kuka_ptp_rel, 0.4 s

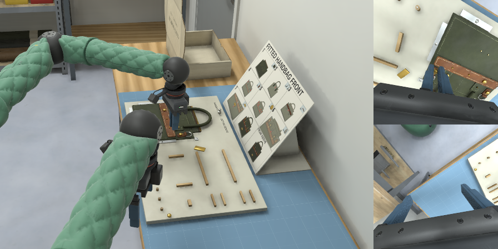R joints 109 23 -85 106 -69 97 -95, 637 75 248, 0 0 -100, 0 100 0, 110. L joints 124 89 -116 110 93 -96 55, 601 638 72, 0 -1 -100, -55 84 -1, 11. Torso joints 487. Base. Camera 865 -775 1101, -13 80 -58, 98 18 4

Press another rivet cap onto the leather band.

R: PTP_REL {A1 -0.05, A2 0.04, A3 -0.02, A4 -0.04, A5 -0.02, A6 -0.01, A7 -0.08}
L: PTP_REL {A1 -0.88, A2 3.89, A3 1.37, A4 -0.14, A5 -2.24, A6 -1.21, A7 -13.80}
L: GRIP(0.0)
